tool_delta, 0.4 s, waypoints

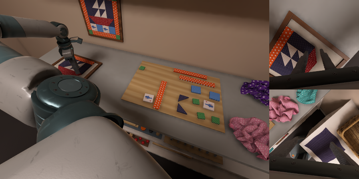R 541 308 -121, 0 100 0, 32 0 -95, 128. L -387 526 615, 0 100 0, 35 0 -94, 47. Base. Head 52 50. Camera 583, 0 77 64, 100 0 0

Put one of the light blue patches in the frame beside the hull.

R500500500500500500500 L636590485499500485522 B500500500 E500500
